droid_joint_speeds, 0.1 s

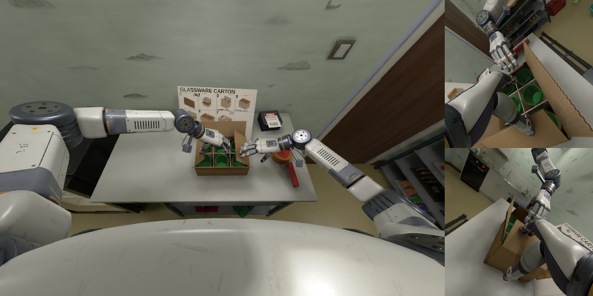R joints 24 44 -42 88 112 -60 -84, 459 -142 131, 1 42 -91, 2 91 42, 96, tips 15 -13 123, 21 106 124, 5 105 125, -13 107 122, -29 105 102. L joints 77 35 -107 97 97 -35 -35, 475 35 161, 0 0 -100, -4 100 0, 96, tips 15 17 121, 21 -105 125, 4 -106 126, -13 -107 122, -28 -104 102. Torso joints 889. Base. Head 0 57. Camera 119 0 747, 54 0 -84, 0 -100 0

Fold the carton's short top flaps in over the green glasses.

[-0.05, -0.19, -0.02, -0.34, -0.01, -0.02, -0.28, 0.00, 0.000, 0.000, 0.000, 0.000, 0.000, 0.000, 0.000, 0.000, 0.000, 0.000, 0.000, 0.000, 0.000, 0.000, 0.000, -0.15, -0.26, -0.05, -0.25, -0.09, 0.12, 0.04, 0.03, 0.000, -0.011, 0.000, 0.000, 0.000, 0.000, 0.000, 0.000, 0.000, 0.000, 0.000, 0.000, 0.000, 0.000, 0.000, -0.001, 0.000, 0.000, 0.00, 0.00, 0.00]
